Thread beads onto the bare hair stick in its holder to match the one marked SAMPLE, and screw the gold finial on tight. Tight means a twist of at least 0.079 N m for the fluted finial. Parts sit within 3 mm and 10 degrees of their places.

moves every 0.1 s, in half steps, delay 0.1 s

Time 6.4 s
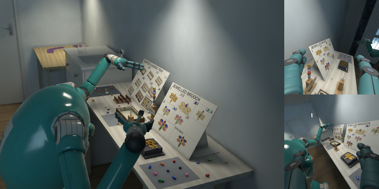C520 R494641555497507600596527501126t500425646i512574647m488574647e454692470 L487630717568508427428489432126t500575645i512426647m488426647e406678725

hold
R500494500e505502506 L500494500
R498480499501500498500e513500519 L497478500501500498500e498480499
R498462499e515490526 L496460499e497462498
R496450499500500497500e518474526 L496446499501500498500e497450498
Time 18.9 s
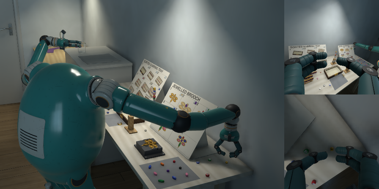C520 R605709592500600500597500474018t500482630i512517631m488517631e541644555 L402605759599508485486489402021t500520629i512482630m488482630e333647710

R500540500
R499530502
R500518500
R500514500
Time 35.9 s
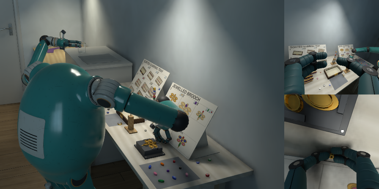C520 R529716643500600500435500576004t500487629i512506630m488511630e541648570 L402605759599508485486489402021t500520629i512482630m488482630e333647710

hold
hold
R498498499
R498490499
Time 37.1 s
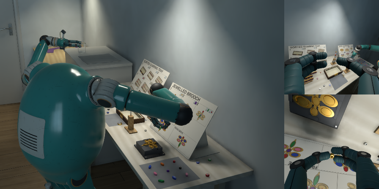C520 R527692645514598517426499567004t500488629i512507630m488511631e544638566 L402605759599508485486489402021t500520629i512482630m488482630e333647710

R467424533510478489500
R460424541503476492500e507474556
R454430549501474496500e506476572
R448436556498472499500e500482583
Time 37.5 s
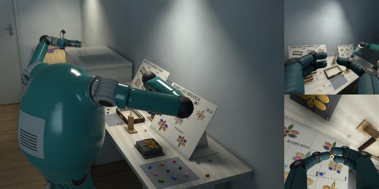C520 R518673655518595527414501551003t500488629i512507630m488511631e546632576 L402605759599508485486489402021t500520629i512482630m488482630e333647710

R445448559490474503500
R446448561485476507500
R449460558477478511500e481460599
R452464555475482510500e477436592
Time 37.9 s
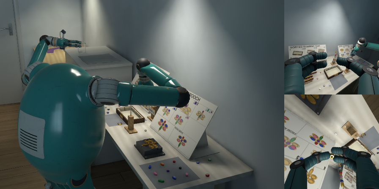C520 R507664666509597521407501536003t500488629i512507630m488511631e544629592 L402605759599508485486489402021t500520629i512482630m488482630e333647710

R453464553475486510500e471428585
R454466549475488510500e465432579
R464474540483490506500e467444560
R476482530490494503500e477458539
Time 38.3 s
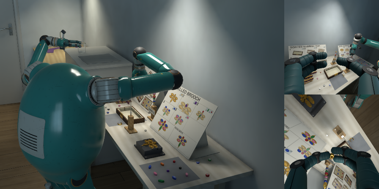C520 R497656677501600503403500525003t500488629i512507630m488511631e537615612 L402605759599508485486489402021t500520629i512482630m488482630e333647710

R488490515e487476519
hold
hold
hold
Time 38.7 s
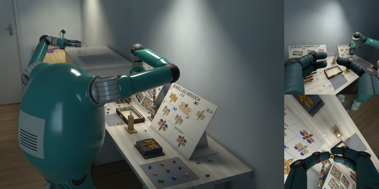C520 R495655680500600500403500523003t500488629i512507630m488511631e534609617 L402605759599508485486489402021t500520629i512482630m488482630e333647710

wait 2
R500500500
hold
R497502501
R484508498
R470514495
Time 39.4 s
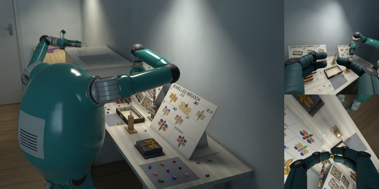C520 R495655680500600501403500523003t500488629i512507630m488511631e534609618 L402605759599508485486489402021t500520629i512482630m488482630e333647710

R460518494
R456520492
R464516493
R475510497499500502500
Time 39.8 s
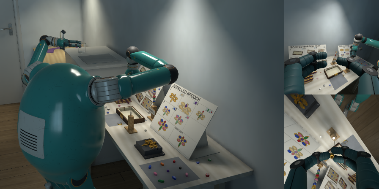C520 R486659678500600501403500523003t500488629i512507630m488511631e532611621 L402605759599508485486489402021t500520629i512482630m488482630e333647710

R487506500
hold
hold
hold
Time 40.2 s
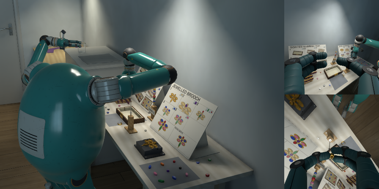C520 R483660678500600500403500523003t500488629i512507630m488511631e531612621 L402605759599508485486489402021t500520629i512482630m488482630e333647710

hold
R505506491
R509514486
R508516490
R504514495
R501512498
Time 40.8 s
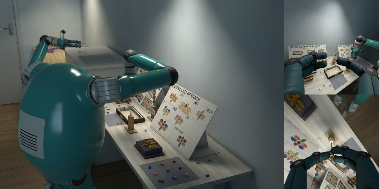C520 R485662676500600500403500523003t500488629i512507630m488511631e533613619 L402605759599508485486489402021t500520629i512482630m488482630e333647710

R500510500
R500508500t500501500m500497498
R500508500
R500506500
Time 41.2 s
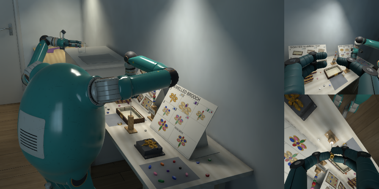C520 R485665676500600500403500523003t500488629i512507630m488511631e533614619 L402605759599508485486489402021t500520629i512482630m488482630e333647710

R500506500
hold
hold
hold
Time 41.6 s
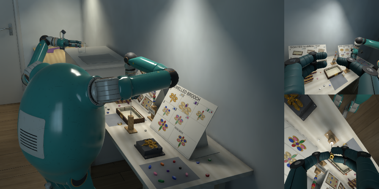C520 R485666676500600500403500523004t500488630i512507630m488510630e533615619 L402605759599508485486489402021t500520629i512482630m488482630e333647710

R500510500
R500522500
R499532502
R499536502
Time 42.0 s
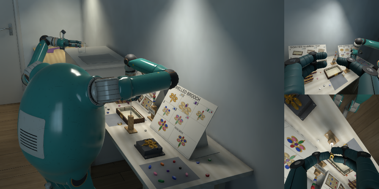C520 R485670676500600500403500523004t500488630i512507630m488510630e533617619 L402605759599508485486489402021t500520629i512482630m488482630e333647710

R500540500
R501542498
R502542501
R502538501
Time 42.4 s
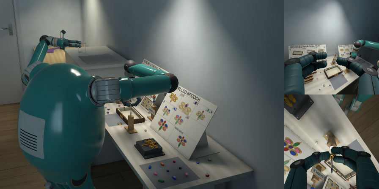C520 R485678676500600500403500523004t500488630i512507630m488510630e533621619 L402605759599508485486489402021t500520629i512482630m488482630e333647710

R500534500
R498526499
R500516500
hold
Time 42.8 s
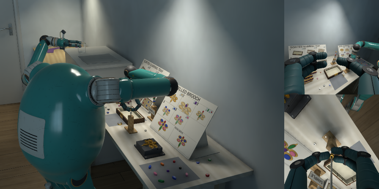C520 R485684676500600500403500523004t500488630i512507630m488510630e533625618 L402605759599508485486489402021t500520629i512482630m488482630e333647710

hold
hold
Rm500499499
R500498500t500499500m500499500
Rt500498500i500502500m500501500
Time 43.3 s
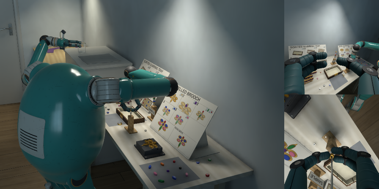C520 R485685676500600500403500523004t500488630i512507630m488511631e533625618 L402605759599508485486489402021t500520629i512482630m488482630e333647710

Rt500497500i500503500m500503500
Rt500496500i500505500m500504500
Rt500494500i500509501m500507500
Ri500508501
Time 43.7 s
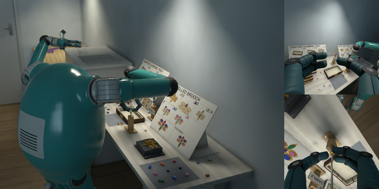C520 R485684676500600500403500523013t500483630i512512630m488515631e533625618 L402605759599508485486489402021t500520629i512482630m488482630e333647710

Ri500506501
Ri500503500
hold
Ri500501500
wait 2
R500498500
R500488500
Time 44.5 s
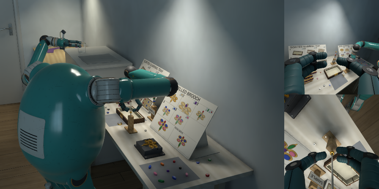C520 R485684676500600500403500523021t500480630i512518631m488519631e533625618 L402605759599508485486489402021t500520629i512482630m488482630e333647710

R500468500
R500446500
R500424500
R505412493501498498500
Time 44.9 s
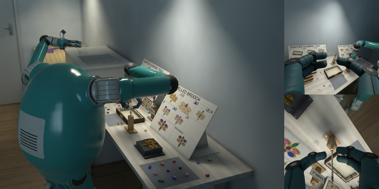C520 R485675676500600501403500523021t500480630i512518631m488519631e533619619 L402605759599508485486489402021t500520629i512482630m488482630e333647710

R512410483505498498500
R529430466514496497500
R550464446524496492500
R561494431528494487500
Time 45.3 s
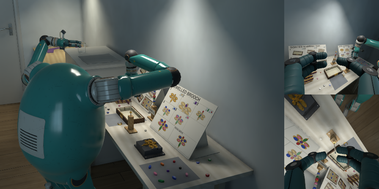C520 R490659671502600508402500521021t500480630i512518631m488519631e539611608 L402605759599508485486489402021t500520629i512482630m488482630e333647710

R567506427529494485500
R567512427521492484500
R569516427507492488500
R570518430495492492500
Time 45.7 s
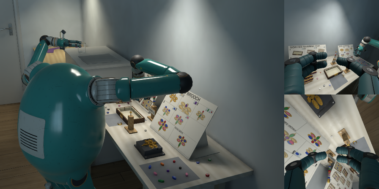C520 R505660655512596527402508517021t500480630i512518631m488519631e547610580 L402605759599508485486489402021t500520629i512482630m488482630e333647710

R573518429487492495500e498476401
R573518429484490496500e492472406
R572518426485490495500e485472407
R572518426487490495500
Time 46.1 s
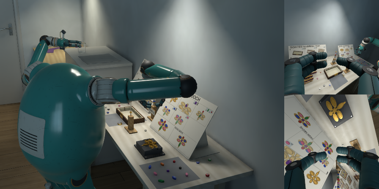C520 R518663641514597520401513510021t500480630i512518631m488519631e546607564 L402605759599508485486489402021t500520629i512482630m488482630e333647710

R573516429489490494500
R572520426493490491500
R571518428495490490500
R572518426494490487500
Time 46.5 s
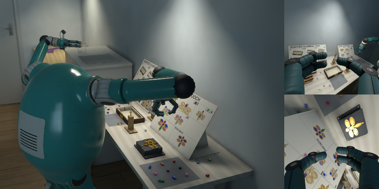C520 R536668623519597514402519500021t500480630i512518631m488519631e537597540 L402605759599508485486489402021t500520629i512482630m488482630e333647710

R572518426495490483500
R569522427495490483500
R568528429491492488500
R567540433489492494500
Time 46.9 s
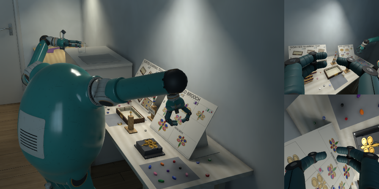C520 R552673607528595512405529491021t500480630i512518631m488519631e528589530 L402605759599508485486489402021t500520629i512482630m488482630e333647710

R565552439489492500500
R558562447490492509500
R548574456488492521500
R535580468490494528500
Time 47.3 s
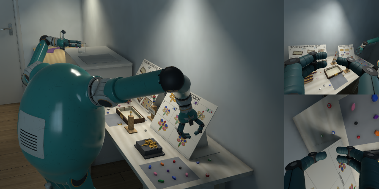C520 R565685593523597506404524483021t500480630i512518631m488519631e530591530 L402605759599508485486489402021t500520629i512482630m488482630e333647710

R526582480491494531500
R517572489493494525500
R508556496496496516500
R503536499499498508500
